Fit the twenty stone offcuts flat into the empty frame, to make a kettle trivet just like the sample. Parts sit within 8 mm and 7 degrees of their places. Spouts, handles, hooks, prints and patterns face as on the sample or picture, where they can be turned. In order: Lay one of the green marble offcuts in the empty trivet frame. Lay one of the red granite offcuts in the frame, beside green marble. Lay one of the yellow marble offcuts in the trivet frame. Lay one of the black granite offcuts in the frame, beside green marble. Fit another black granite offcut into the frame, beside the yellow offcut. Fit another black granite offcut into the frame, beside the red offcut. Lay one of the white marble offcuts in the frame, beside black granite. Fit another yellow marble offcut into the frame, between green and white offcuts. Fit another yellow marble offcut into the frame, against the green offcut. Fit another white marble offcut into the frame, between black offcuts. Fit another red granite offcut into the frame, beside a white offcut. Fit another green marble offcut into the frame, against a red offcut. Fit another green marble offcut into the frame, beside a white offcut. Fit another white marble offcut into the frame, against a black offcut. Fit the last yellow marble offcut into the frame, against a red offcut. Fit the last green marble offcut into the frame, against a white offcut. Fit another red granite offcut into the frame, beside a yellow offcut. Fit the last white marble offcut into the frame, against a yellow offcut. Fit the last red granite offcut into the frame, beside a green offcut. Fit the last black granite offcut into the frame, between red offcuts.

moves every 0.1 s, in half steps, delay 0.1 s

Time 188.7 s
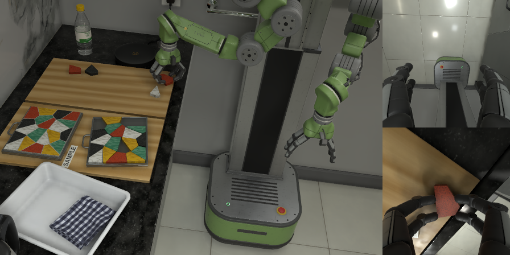C541 R494738594500600500589500545031t518475630i518522631m482525631r482476630e568687576 L616736496500600500401500512126t518574647i518426647m482426647r482574647e652694562

hold
R500496500
R500490500
R501482502
R500478500i500497499r500505498
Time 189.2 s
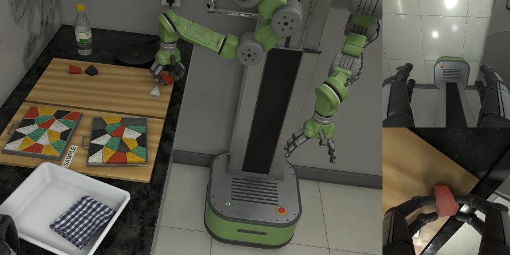C541 R494737594500600500589500545031t518475630i518522630m482525631r482476631e568687576 L616736496500600500401500512126t518574647i518426647m482426647r482574647e652694562

R494474494500502500500
R487472485m500496498
R475472468499504498500i500496499m500495498r500506498
R464478452499508498500t500502499
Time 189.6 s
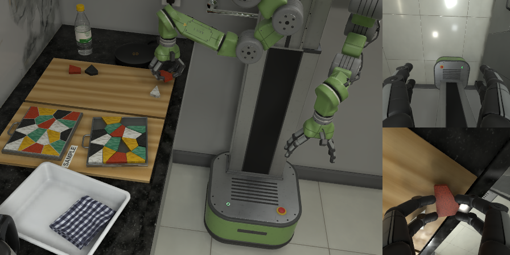C541 R493732592500600500590500544031t518475630i518522630m482525631r482476631e567685577 L616736496500600500401500512126t518574647i518426647m482426647r482574647e652694562

R450484436500510500500
R440490421498512501500
R434496411498514501500
R428498405498514501500
